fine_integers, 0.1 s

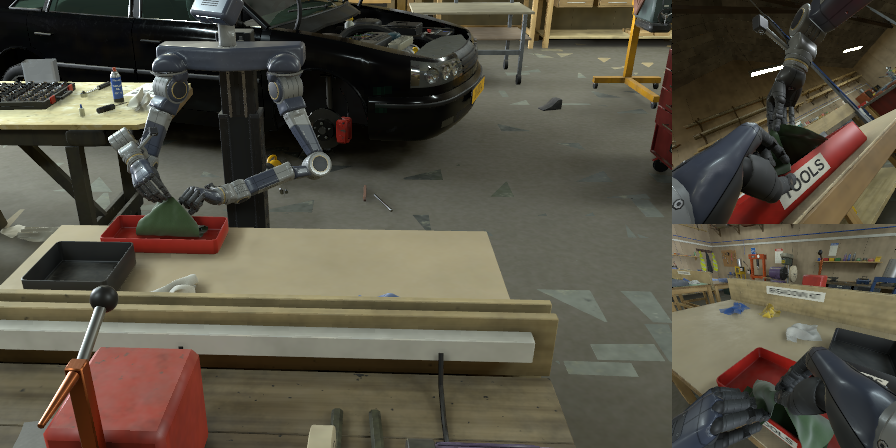R 538 -121 951, -1 59 -80, 97 20 14, 0, tips 14 41 125, 19 54 126, 4 51 125, -13 47 122, -28 49 110. L 510 -92 874, 69 -53 -50, -39 30 -87, 7, tips 15 -31 124, 16 -62 126, 6 -44 75, -10 -40 66, -21 -40 59. Base. Camera 2424 521 1744, -90 -5 -43, -5 100 -1
53798,-12143,95074,-16288,-21037,-6847,0,1426,4107,12501,1873,5381,12648,385,5063,12530,-1270,4734,12181,-2790,4877,10960,51050,-9168,87417,-10534,21481,-12451,679,1494,-3116,12425,1585,-6185,12561,642,-4403,7477,-971,-4025,6587,-2104,-3955,5912,0,0,0

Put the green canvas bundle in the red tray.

53788,-12141,95093,-16284,-21035,-6851,0,1729,6731,11355,1933,3585,11936,438,4463,12253,-1267,4794,12177,-2780,4874,10960,51217,-8998,87648,-10533,21482,-12450,0,1494,-3616,12425,1585,-5685,12561,660,-4401,7440,-973,-4029,6563,-2158,-3967,5870,1,-2,0
